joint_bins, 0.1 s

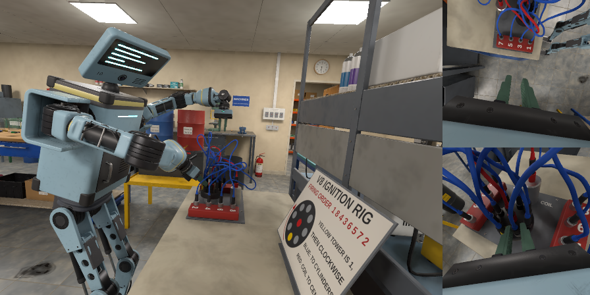R joints 92 17 -103 110 28 -60 76, 467 67 112, 59 43 -69, 60 -80 2, 17. L joints 140 52 -123 71 -54 91 100, 517 401 351, -1 -26 -96, -100 7 -1, 21. Torso joints 493. Base. Camera 610 -932 455, -7 98 -16, 100 8 5

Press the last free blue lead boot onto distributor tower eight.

128 128 128 128 128 128 128 66 128 128 128 128 128 128 128 49 128 128 128 128
